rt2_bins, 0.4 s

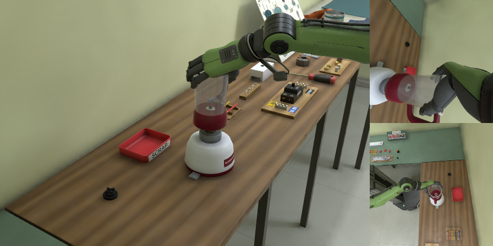R 449 -341 247, 37 -60 -71, 85 53 0, 75, tips 17 2 125, 21 92 125, 4 92 125, -13 89 122. Base. Camera 219 592 656, 27 -83 -48, -95 -30 0

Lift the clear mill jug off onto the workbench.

0 132 117 127 128 128 123 94 128 128 128 128 128 128 128 128 128 128 128 128 128 128 128
